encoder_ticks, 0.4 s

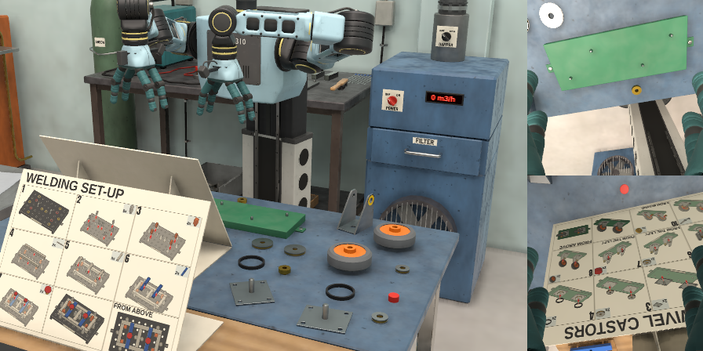R joints 100 -19 -62 24 -109 109 132, 549 53 1134, 0 0 -100, 0 100 0, 112, tips 19 -66 131, 19 66 131, -19 66 131, -19 -66 131. L joints 121 56 -104 117 -69 93 -30, 402 199 1098, -1 0 -100, 0 -100 0, 112, tips 19 66 131, 19 -66 131, -19 -66 131, -19 66 131. Torso joints 720. Base. Camera 1662 1223 1495, -77 -55 -33, -59 81 1
3191,1827,1346,2319,806,3287,3555,112,19,-66,131,19,66,131,-19,66,131,-19,-66,131,3422,2688,869,3382,1260,3110,1702,112,19,66,131,19,-66,131,-19,-66,131,-19,66,131,720,0,0,2048

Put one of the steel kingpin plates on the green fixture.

3194,1822,1346,2307,805,3285,3550,112,19,-66,131,19,66,131,-19,66,131,-19,-66,131,3422,2689,869,3381,1261,3111,1700,112,19,66,131,19,-66,131,-19,-66,131,-19,66,131,720,9,93,2012
